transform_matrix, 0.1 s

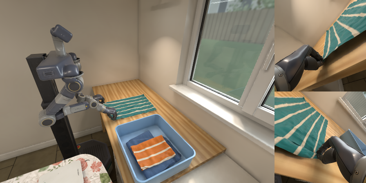R 309 -161 820, 14 -1 -99, 99 -9 14, 0, tips 12 39 124, 20 51 126, 5 53 126, -13 47 121, -28 49 109. L 276 121 824, 44 30 -85, -88 -6 -48, 0, tips 15 -44 124, 22 -53 126, 5 -46 124, -12 -47 122, -27 -49 109. Base. Camera 133 -1053 1542, 37 81 -46, 91 -42 0
right matrix: 0.094 0.985 0.142 0.309 0.996 -0.093 -0.014 -0.161 0.000 0.143 -0.990 0.820; gripper: 0.000; thumb: 0.012 0.039 0.124; index: 0.020 0.051 0.126; middle: 0.005 0.053 0.126; ring: -0.013 0.047 0.121; little: -0.028 0.049 0.109
left matrix: 0.194 -0.876 0.441 0.276 -0.951 -0.059 0.303 0.121 -0.240 -0.478 -0.845 0.824; gripper: 0.000; thumb: 0.015 -0.044 0.124; index: 0.022 -0.053 0.126; middle: 0.005 -0.046 0.124; ring: -0.012 -0.047 0.122; little: -0.027 -0.049 0.109
base: 0.000 0.000 0.000

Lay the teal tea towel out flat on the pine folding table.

right matrix: 0.094 0.986 0.141 0.308 0.996 -0.093 -0.014 -0.161 -0.001 0.141 -0.990 0.820; thumb: 0.019 0.067 0.111; index: 0.019 0.031 0.117; middle: 0.005 0.043 0.121
left matrix: 0.194 -0.879 0.436 0.275 -0.951 -0.059 0.304 0.121 -0.241 -0.473 -0.847 0.822; thumb: 0.019 -0.072 0.110; index: 0.019 -0.032 0.117; middle: 0.005 -0.040 0.121
